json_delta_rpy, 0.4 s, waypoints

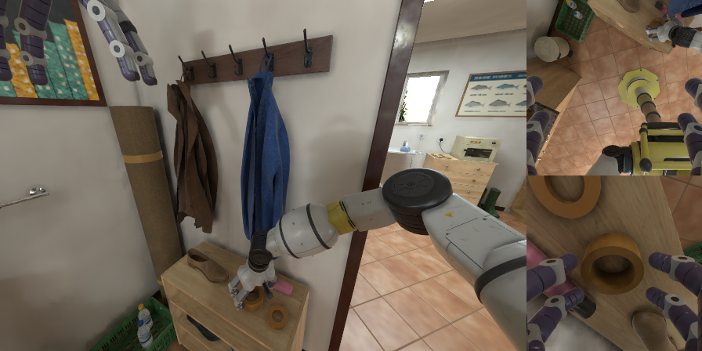R 747 42 71, 23 14 -96, -51 86 0, 103, tips 29 -65 235, 29 63 235, -29 63 235, -29 -62 234. L 565 355 928, 0 0 -100, 0 -100 0, 202, tips 29 117 235, 29 -117 234, -29 -117 234, -29 117 234. Camera 164 -2 853, 94 -1 -34, -1 -100 0

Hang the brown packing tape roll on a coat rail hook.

{"right": {"position": {"x": 3.4, "y": -1.7, "z": -30.7}, "rotation": {"roll": 0.0, "pitch": -0.5, "yaw": 0.1}, "grip": 0.44, "thumb": {"thumb_x": 0.0, "thumb_y": 10.4, "thumb_z": 0.0}, "index": {"index_x": 0.0, "index_y": -8.7, "index_z": 0.0}, "middle": {"middle_x": 0.0, "middle_y": -8.6, "middle_z": 0.0}, "ring": {"ring_x": 0.0, "ring_y": 7.3, "ring_z": 0.0}}, "left": {"position": {"x": -0.1, "y": 0.3, "z": -0.2}}}
